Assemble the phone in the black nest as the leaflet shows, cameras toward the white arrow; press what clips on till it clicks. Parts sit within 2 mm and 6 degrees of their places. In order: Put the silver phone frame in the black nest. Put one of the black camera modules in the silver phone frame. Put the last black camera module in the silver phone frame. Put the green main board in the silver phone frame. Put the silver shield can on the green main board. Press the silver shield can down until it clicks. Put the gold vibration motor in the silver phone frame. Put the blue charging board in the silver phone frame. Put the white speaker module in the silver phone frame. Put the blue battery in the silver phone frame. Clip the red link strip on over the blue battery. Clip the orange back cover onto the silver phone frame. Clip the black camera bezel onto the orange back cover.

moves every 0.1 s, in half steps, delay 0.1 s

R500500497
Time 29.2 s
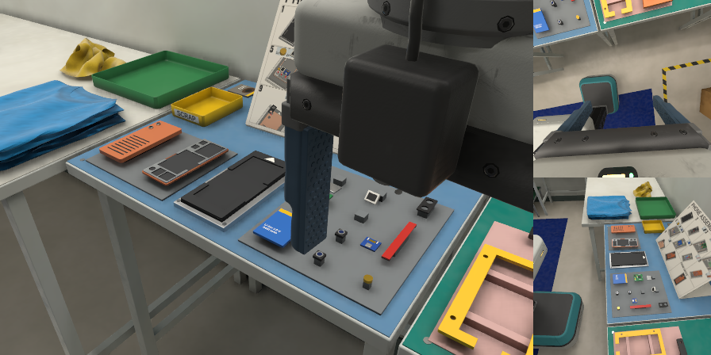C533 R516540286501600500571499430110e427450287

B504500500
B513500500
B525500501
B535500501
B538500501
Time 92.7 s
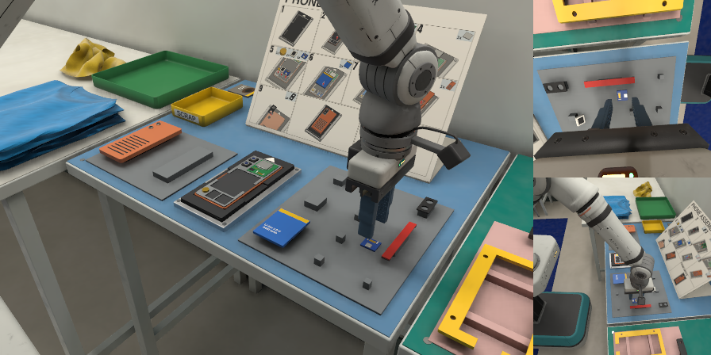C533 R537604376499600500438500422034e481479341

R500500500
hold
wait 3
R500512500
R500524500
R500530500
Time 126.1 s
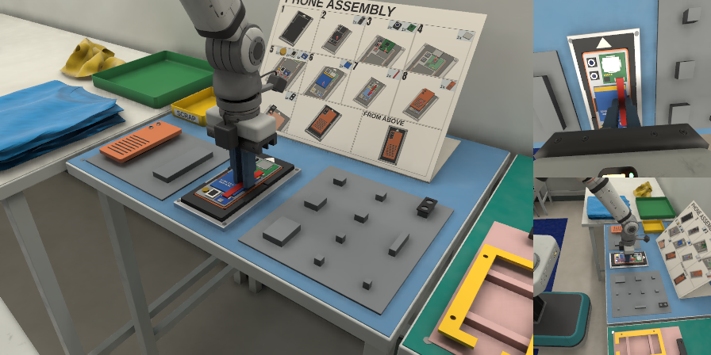C533 R488606411501600500578499438011e456476361

R501500498499500502507
hold
hold
hold
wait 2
R493480505501500498540
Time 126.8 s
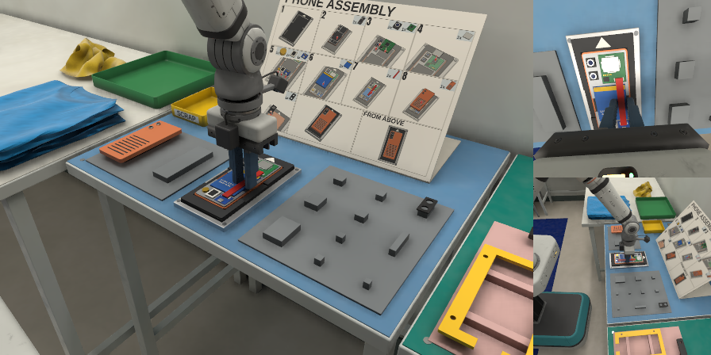C533 R489606411501600499578499438018e456476361

R484464513501500498540
R461458530500498500540
R438468547500498500540
R417476566500500500540
R403482572500500500540
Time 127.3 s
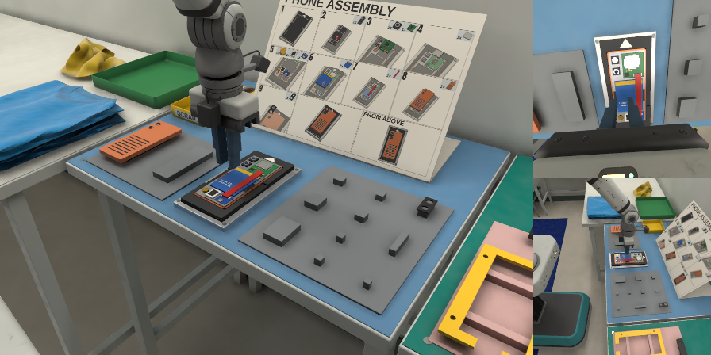C533 R477598420501600500579499438026e448473362

R399488577500500500540
R398496579499500502540
R398500579502500501540
R399504577502498501500
R405508574
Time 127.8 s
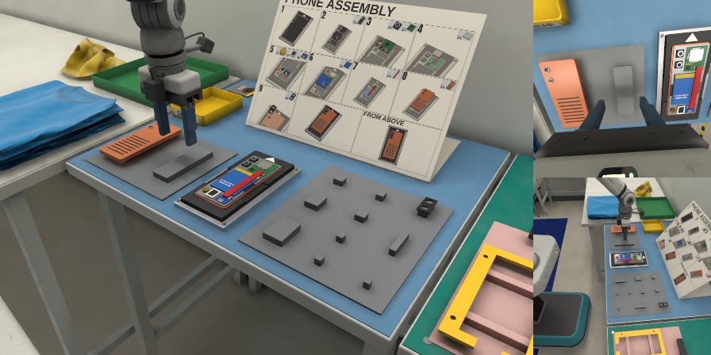C533 R454597438501600500579499438066e438476369

R412512569
R424518558
R438520547
R461524530
R479524519
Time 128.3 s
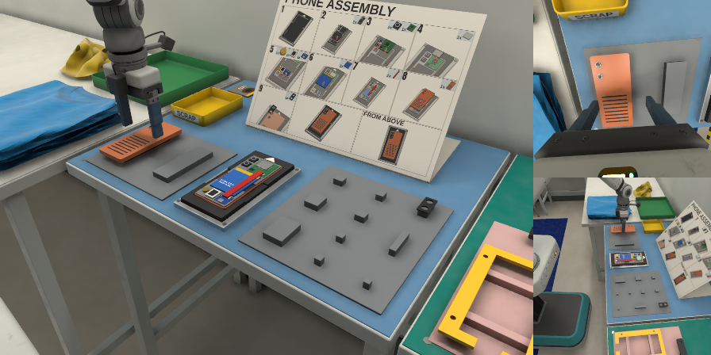C533 R435601453501600500579499439084e427484379

R491518508
hold
hold
hold
hold
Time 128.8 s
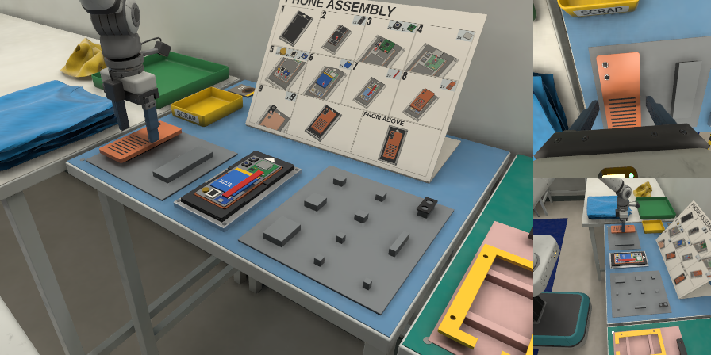C533 R433604454501600500579499439084e426487382

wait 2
R500508500
R500518500
R500520500
R500514500
R500508500
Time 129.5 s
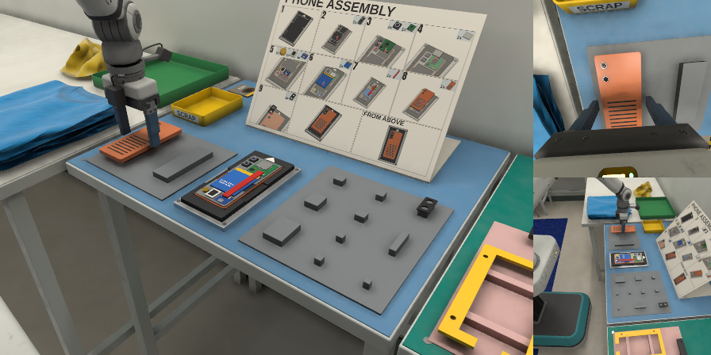C533 R433607454501600500579499439084e426489383

R500506500
hold
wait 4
R500500500500500500480
hold
hold
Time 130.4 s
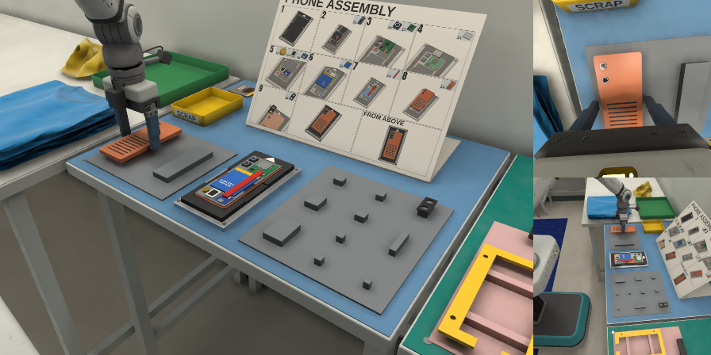C533 R433608454501600500579499439084e426490383

hold
hold
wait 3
R503476497
R512454489
R542446470
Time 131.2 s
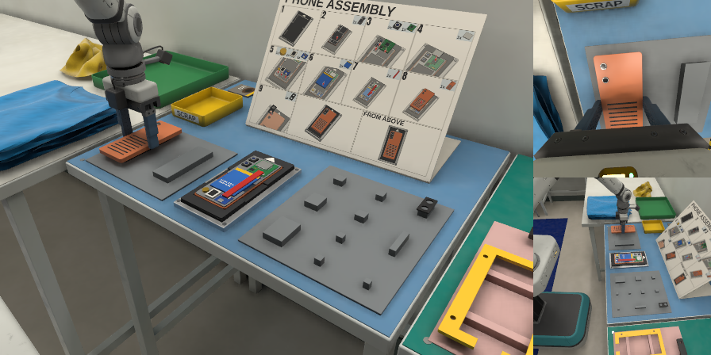C533 R433607454501600500579499439071e426489383

R573458446
R600472427
R610482418
R614490416498502499500
R614496416
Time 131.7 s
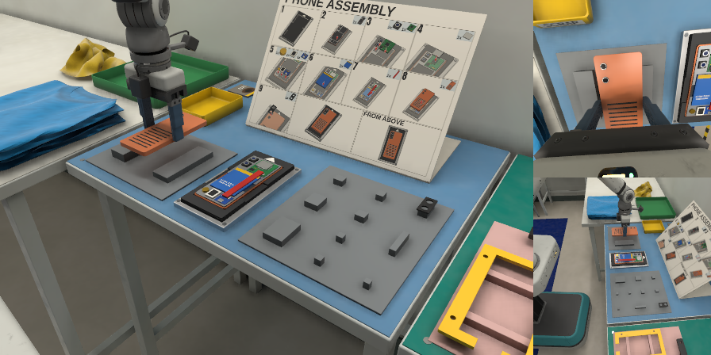C533 R451597441500600500579500439071e435478372

R611504416
R606510420498500499500
R593516432
R575520446
R551526462
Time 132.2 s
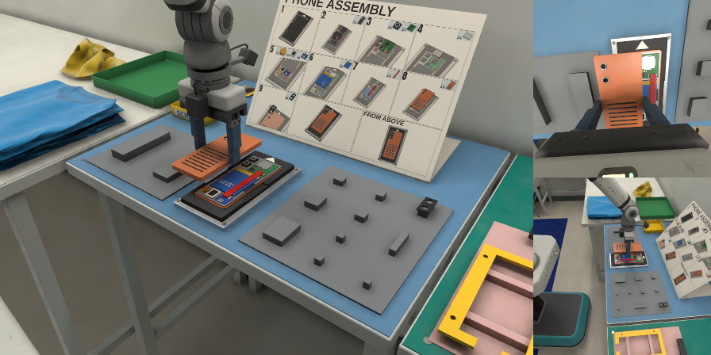C533 R480599419501600500579499438071e451474362

R530528478498500499500
R512520492
R504508498
hold
hold
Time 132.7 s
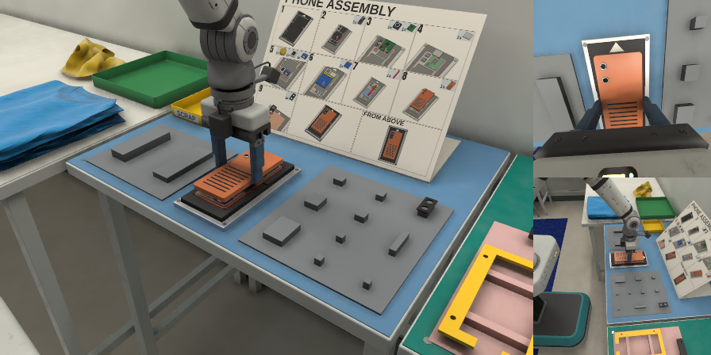C533 R486604415501600499579498438071e454476362

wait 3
R500504500
R500510500
R500512500
R500510500
R500508500
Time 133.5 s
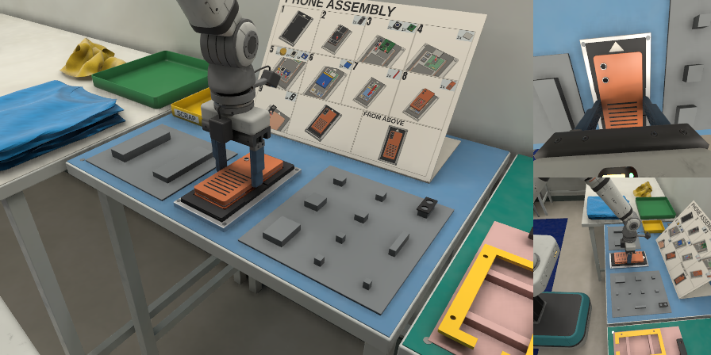C533 R486606415501600499579498438071e454477363

R500508500
R498508499
R500508500
R500510500
hold
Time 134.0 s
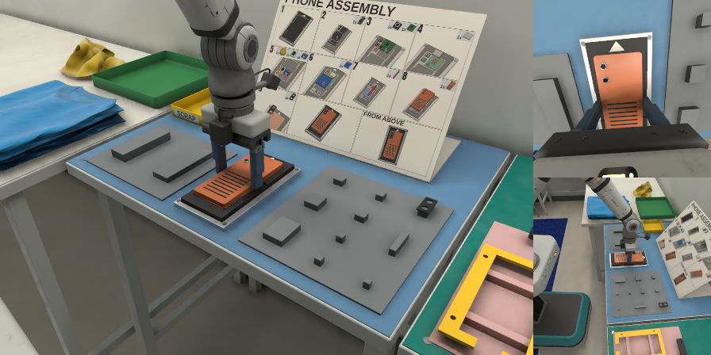C533 R486607415501600500579499438071e455477364

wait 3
R500504500498502499514
R500502500498502499507
R500500500
hold
hold
R501498498500500500500
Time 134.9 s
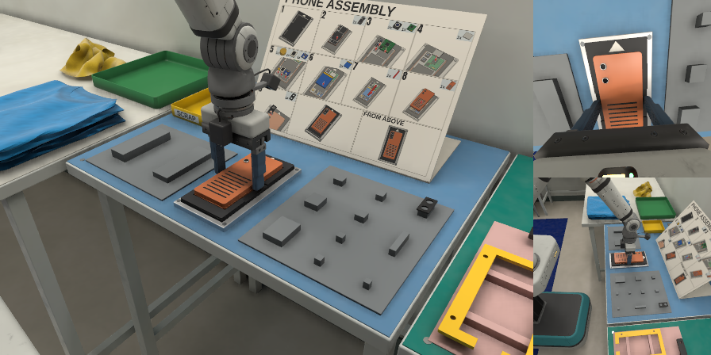C533 R486607415501600499578498438078e455477364

hold
hold
hold
R507482498
R522464495
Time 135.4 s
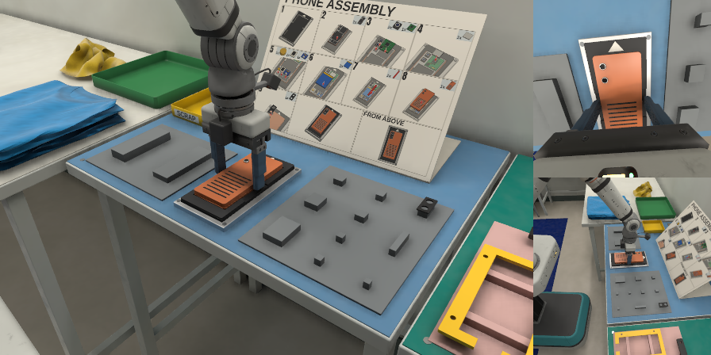C533 R486606415501600499578498438078e455477363

R557456486
R591464478
R617478471
R630486469502498501500
R634490467
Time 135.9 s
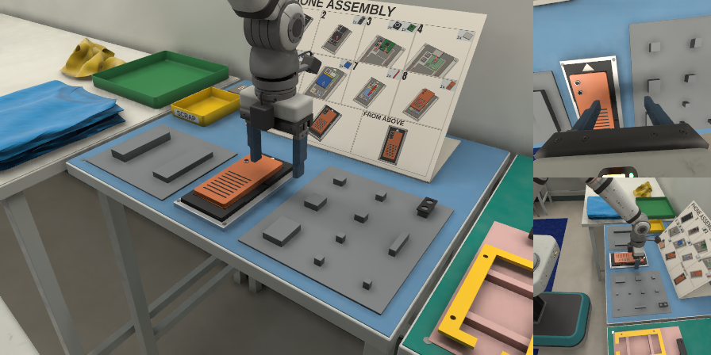C533 R506598411501600499579499438078e461476358

R637494467
R634500467
R634504467
R631508468
R625512471
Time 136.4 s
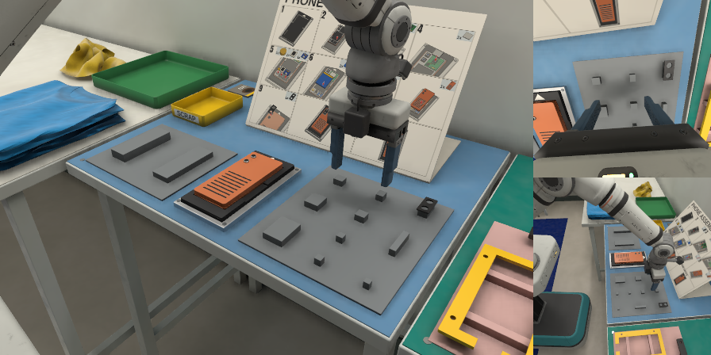C533 R540597402500600500579499439078e478485353

R609516475
R586520479
R557524486
R533526492500500500500
R515518497
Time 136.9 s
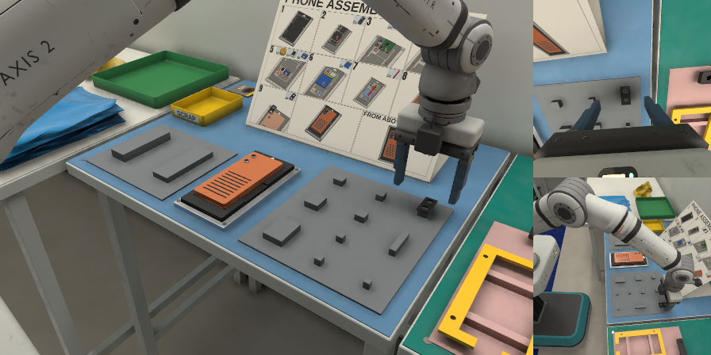C533 R562602397500600500579499439078e492500351

hold
R500500500501500498500
hold
hold
hold
hold
